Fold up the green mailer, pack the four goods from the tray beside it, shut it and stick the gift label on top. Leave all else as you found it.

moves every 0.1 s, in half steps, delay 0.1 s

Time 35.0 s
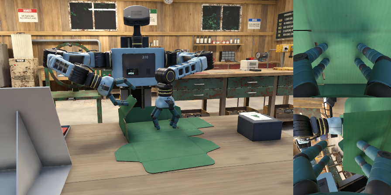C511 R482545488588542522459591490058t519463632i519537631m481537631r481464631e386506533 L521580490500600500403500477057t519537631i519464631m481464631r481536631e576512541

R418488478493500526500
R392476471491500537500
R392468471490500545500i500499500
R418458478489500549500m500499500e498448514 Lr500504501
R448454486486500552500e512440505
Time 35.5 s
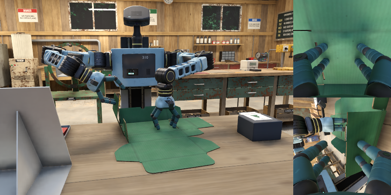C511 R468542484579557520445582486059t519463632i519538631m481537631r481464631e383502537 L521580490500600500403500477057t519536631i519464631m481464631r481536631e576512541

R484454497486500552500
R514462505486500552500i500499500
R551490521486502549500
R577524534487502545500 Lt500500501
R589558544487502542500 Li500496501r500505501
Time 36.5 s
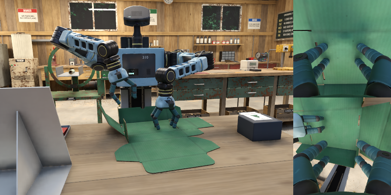C511 R480551491528596505407528477057t519463632i519537631m481536631r481464631e402481530 L521580490500600500403500477057t519537632i519464631m481464631r481537631e577512541

R553616531492498539500
R547614528496496534500 Lt500500499r500504500
R532598521499498526500
R518578513e550540477 L500512503i500499500
R506556505499500504500e519534485 L499488499500498500500i500499500
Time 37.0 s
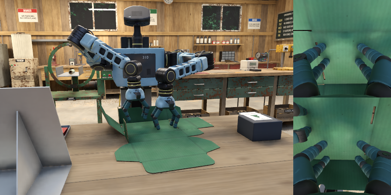C511 R490574497502600501403502475057t519463632i519537631m481536631r481464631e426483522 L521580490500600500403500477060t519537631i519461631m481465631r481537631e576512541

R501538501e505528488 L503464500499496504500i500500501m500498500
R499522501 L527450530494496516500i500502500m500498500
L558450567491498532500i500503500r500498500
L581462599487500542500r500497500
R500516503m500501501 L587468612486502549500
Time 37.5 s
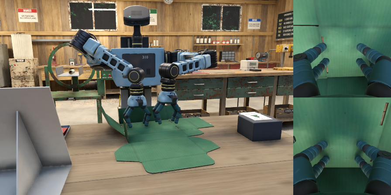C511 R490580497501600500403501475057t519463631i519536631m481536631r481463631e428487520 L525574493493600498403493475059t519537631i519462631m481463631r481540631e585510546

L582472618486504549500r500498500
Ri500499501 L576474619487504550500
Rt500499500 L566480618487504550500
Rr500498501 L556486617487502550500
Rm500499501 L541494614486502549500
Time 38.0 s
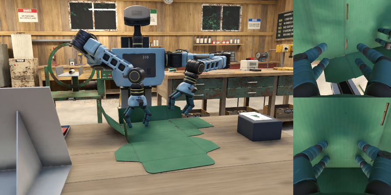C511 R491580497500600500403500475057t519464631i519538631m481537631r481465631e428487520 L541568516460591488411458480058t519537631i519463631m481463631r481537631e612513581

L522500608484502548500
Ri500498501 L493510595482504548500
Rt500498501r500497501 L464518580480502547500
Rt500498500i500497500 L433528558477500547500
L413532538476500543500
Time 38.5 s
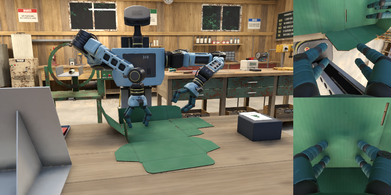C511 R491580497500600500403500475057t519464631i519538631m481537631r481465631e428488520 L543568537432570480431429488058t519537631i519463631m481463631r481537631e615512614

L429526520482498529500
Rt500498500m500499500r500497500 L457516510
Ri500497500
hold
Rt500499501r500496501
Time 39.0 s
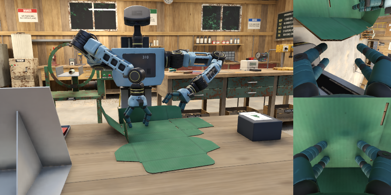C511 R491580497500600500403500475058t519463631i519537631m481537631r481464631e428488520 L531572542420553472446416496058t519537631i519463631m481463631r481537631e615513615

hold
Rm500499501
hold
L500500497
hold
hold
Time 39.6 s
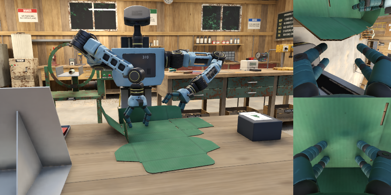C511 R491580497500600500403500475057t519463631i519537631m481537631r481464631e428488520 L531572542420553472446416496058t519537631i519463631m481463631r481537631e615513615

Ri500497500 L499500499
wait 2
L511488475499500499500
Rt499500500 L521476452494502495500
Rr500495500 L520466432485500487500
L508464427479498479500
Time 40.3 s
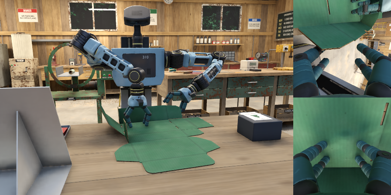C511 R491580497500600500403500475057t518463631i519536631m481537631r481464631e428488520 L533570538420553472445417498058t519537631i519463631m481463631r481537631e615513614

L487464424476496479500
L470464425479496481500i500501500
Rr500496501 L457468425484496488500
Rt500500501m500498500 L450472424490498494500e496504405
Ri500498500 L443480428491498498500i500503500
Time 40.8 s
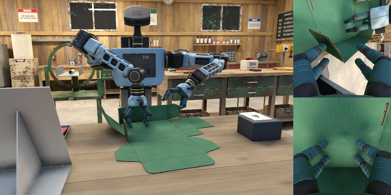C511 R491580497500600500403500476056t518463631i519536631m481537631r481463631e428488520 L530564522428559463435424508059t519537631i519462631m481463631r481537631e616515603

L437488436
L425502458494500498500m500501500
Ri500499501 L421514478i500501500
Rt501500500 L428526503496500499500i500500499
L444528517i500499500m500503500
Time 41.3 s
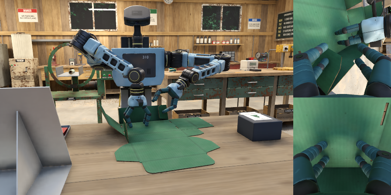C511 R491580497501600500403501476056t518463631i519536631m481537631r481463631e428488520 L516563512429558461434426510057t519537631i519464631m481462631r481537631e613516583

L466522518496500502500i500499500
L488510511499500501500
Ri500500501r500497500 L522490487504500501500
L555472471510500501500
L585464474509500502500
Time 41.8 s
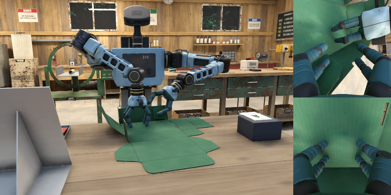C511 R491580497500600500403500476056t519463631i519536631m481537631r481463631e428487520 L512565514429558461434426510057t519537631i519463631m481465631r481537631e611517579

L600466487509500502500
L595480480517500502500m500499500
Rt500501500i500501501 L583496461530498502500
Ri500501500 L574508440541498502500
Rm500497501r500497501 L574512429545498500500
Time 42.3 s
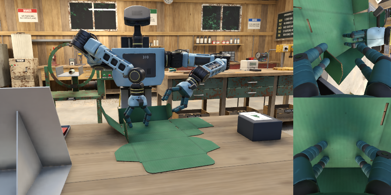C511 R491580497500600499403500475056t519464631i519536631m481537631r481463631e428487520 L531561508428562468435424500057t519537631i519463631m481464631r481537631e614515587

L585512423539498495500e478496432
L592514418529498488500e475490432
Rt499500500m500497500 L592516408519498482500
Rr500497501 L582524402513498477500
L561542402508498475500
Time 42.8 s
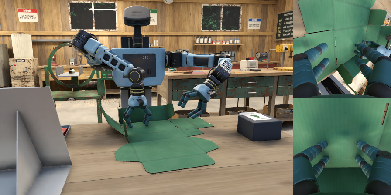C511 R491580497500600500403500475056t519464631i519536631m481537631r481463631e428488520 L548564491432571483431430483057t519537631i519463631m481464631r481537631e610514575

Ri500501500m500496500 L540558413504498477500
L521550441
hold
L502512489500500494500
Rr500498500
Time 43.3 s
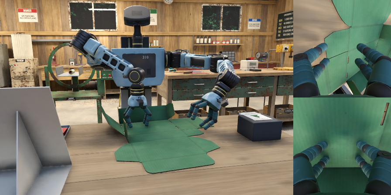C511 R491580497500600500403500475056t518463631i519536631m481537631r481463631e428488520 L555572478440579485424438481057t519537631i519463631m481464631r481537631e601516561

hold
Rt501500500
Ri500502501
Rr500498501 L497508500
L496520499499498499500
L494524498
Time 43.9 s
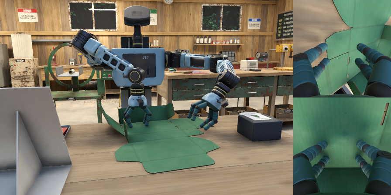C511 R491580497500600500403500475056t519464631i519536631m481537631r481463631e428488520 L555573478441579485423439481057t519537631i519463631m481464631r481537631e600516560

L487518497
Rt500500501m500495501 L486510495
L480504496
Rr500498501 L483504495m500499500
hold
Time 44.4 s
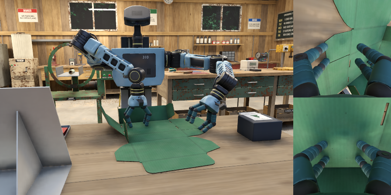C511 R491580497500600500403500475056t519464631i519536631m481537631r481463631e428488520 L554576477442580484423440480057t519537631i519464631m481464631r481537631e600517559

L489502498
Ri500502500m500494500 L491496498
Rt499499500 L490488499i500501500
L490478499i500502500
Rt499499500 L489468498
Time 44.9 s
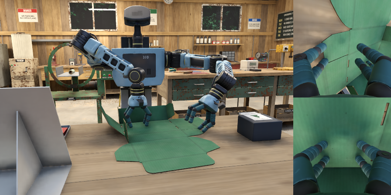C511 R491580497500600500403500475056t519464631i519536631m481537631r481463631e428488520 L553575477442580485422440480060t519537631i519461631m481461631r481537631e599517559

Rt500499500 L484456497i500504500m500504500
L476450494i500505500m500505500
L470448492i500506500m500506500
Rm500494499r500498500 L463452491i500507500m500507500
L457456488i500508500m500508500
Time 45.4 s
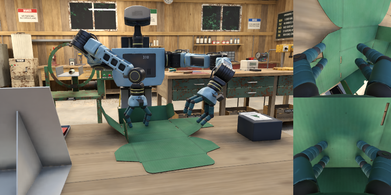C511 R491580497500600500403500475056t518464631i519537631m481537631r481464631e428488520 L550566476442580485422440480061t519537631i519460631m481459631r481537631e599514559

Rm500493499 L451462489m500509500
Rt500498500m500495500 L445470486i500509499m500509500
Rm500497500 L463474491i500507500m500508501e488484489
Rm500498501 L499470501m500505501
Rm500499501 L545486513i500499501
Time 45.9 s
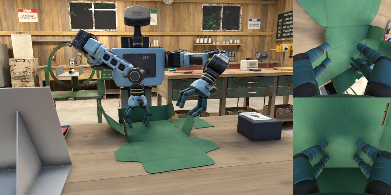C511 R491580497500600500403500476056t518463631i519536631m481533630r481463631e428488520 L542558474442580485422440480053t519537631i519468631m481468631r481537631e596510555

Rm500501501 L579512522i500496500m500497500
Rt500499501m500502501r500499501 L584554523i500495500m500495500
Rm500503501 L565590517m500495500
Rm500503501 L537598509m500496500
Rm500504501 L511586502
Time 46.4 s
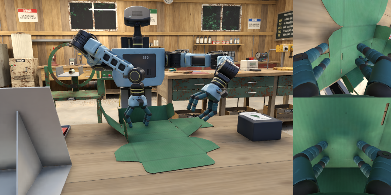C511 R491580498500600500403500476056t518464631i519537631m481533631r481464631e428488520 L555565478441579484423439481057t519537631i519464631m481465631r481537631e601512561

L484560497
Rm500505501 L457534488
Rm500506501 L440500484500500503500
L437464484498500511500
Rm500507501 L437440484495500517500
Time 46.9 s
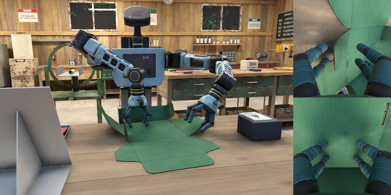C511 R491580498500600500403500476056t518464631i519537631m481533631r481464631e428488520 L550574476440579485424438480057t519537631i519464631m481464631r481537631e599517559

L434432484494500519500
Rt500497500m500508500 L424446480495500517500e480490477
Rm500509500 L412468475e470494471
Rr500497500 L406494476499500504500e459496458
Rt501496500 L406522476500500494500
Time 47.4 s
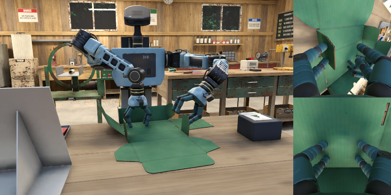C511 R491580498500600500403500476057t518464631i519537631m481537631r481464631e428487520 L536564472432572483431430482058t519537631i519463631m481462631r481537631e596516555

Ri500501501r500497501 L422536479502500489500i500501500m500502500
Rm500504501 L444540485
Rm500503501r500497501 L465538491502500491500
Rt500499500i500499500m500501500r500500501 L477536496501498493500m500502500
Rt499505500i500493500m500493500r500507500 L483528495
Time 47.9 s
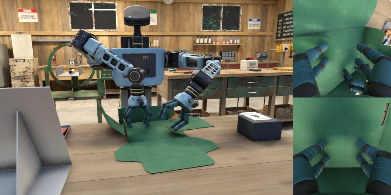C511 R491580498500600500403500475059t519461631i519537631m481540631r481464631e428487520 L523570469436575484427434481058t519537631i519463631m481463631r481537631e587516548

Rt499509499i500487498m500487498r500513498 L489518498
Rt500512499i500483498m500483498r500517498 L506492502499500501500
Rt500509499i500486498m500486498r500514498 L532460509499500507500m500499500
Rt500504500i500495500m500493500r500505500 L560440516498500511500
Rt500501501i500502501m500500501r500497501 L586440523497500513500
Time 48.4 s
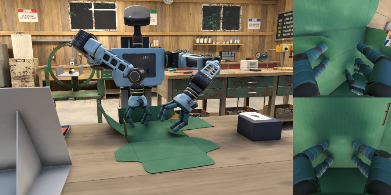C511 R491580498501600500403501475041t519468630i519525629m481528629r481475629e428488520 L524570469436575483427434481057t519537631i519464631m481465631r481537631e587516548

Rt500500501i500505501m500502501r500494501 L605458529496500510500m500498500
Rt500499500i500507501m500504501r500493501 L620480537499502504500m500499500
Ri500507501m500505501r500493501 L622498550501502499500
Rt500498500i500507501r500493501 L616508565504502493500
Ri500508501m500506501 L604512585504500490500e559490582
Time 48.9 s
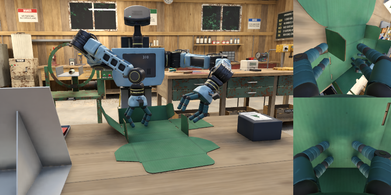C511 R491580498501600500403501475043t519468630i519527630m481528630r481473630e428488520 L546563476433572482430431482057t519537631i519464631m481464631r481537631e599515559

Rt500497501r500492501 L591514602505500488500e559482596
Rm500507501 L580512614505500488500e554488604
L572514620504502490500e548494612
Ri500506501 L562524617504502490500e538500608
L547544609504502493500e527502599
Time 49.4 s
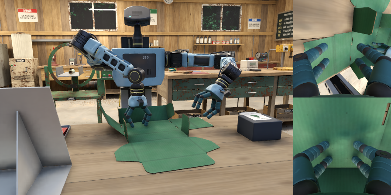C511 R491580498501600500403501475045t519467630i519529630m481529630r481470630e428488520 L565566497439577483425437481057t519537631i519464631m481464631r481537631e611513579

L531550586
Ri500506501 L514538553504500496500
hold
hold
Rr500495501
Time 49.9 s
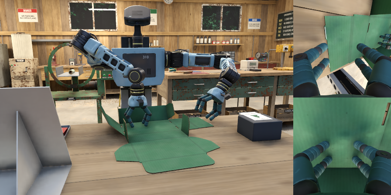C511 R491580498501600500403501475046t519467630i519530630m481530630r481470630e428488520 L570573511442580484423439480057t519537631i519464631m481464631r481537631e615514593

L497500500
L497502500
L493512499501502501500
L490522499
L484522497
L481512497
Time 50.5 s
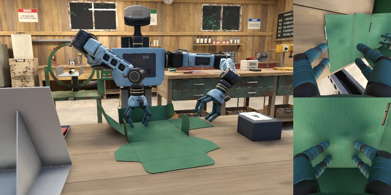C511 R491580498501600500403501475046t519467630i519530630m481530630r481470630e428488520 L570575511441580485423439480057t519537631i519464631m481464631r481537631e615514592

L478504494
L477502496
Li500499500m500499500
hold
L489498498
